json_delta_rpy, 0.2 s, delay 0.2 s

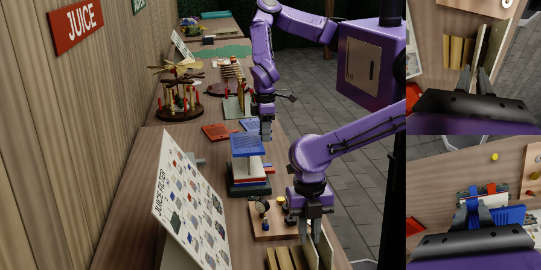R 421 -54 1001, 2 0 -100, 14 99 0, 25. L 460 413 953, -1 1 -100, -99 14 1, 19. Base. Camera 761 1123 1548, -10 -91 -40, -99 15 -8

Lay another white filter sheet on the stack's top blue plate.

{"right": {"position": {"x": -1.2, "y": 0.0, "z": -2.1}, "grip": 0.00}}
